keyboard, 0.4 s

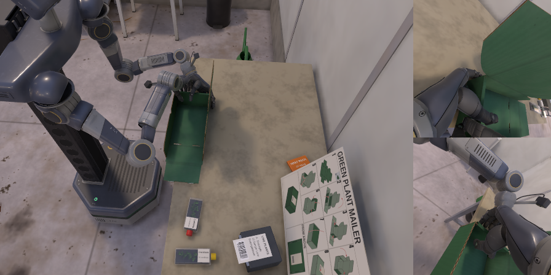R -97 1046 932, 21 98 -1, 7 -1 100, 39, tips 15 20 124, 21 74 125, 4 74 125, -12 75 122, -27 77 109. L -8 1065 902, -6 28 -96, -88 -48 -8, 96, tips 20 10 123, 23 -105 124, 7 -106 126, -10 -40 66, -21 -39 59. Base. Camera 1119, 1 83 55, 100 -1 0

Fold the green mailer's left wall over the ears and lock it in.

R> a1 r46 s12 e2 j1 z19 thumb 0 -8 0 index 0 10 0 middle 0 9 0 ring 0 8 0 little 0 9 0
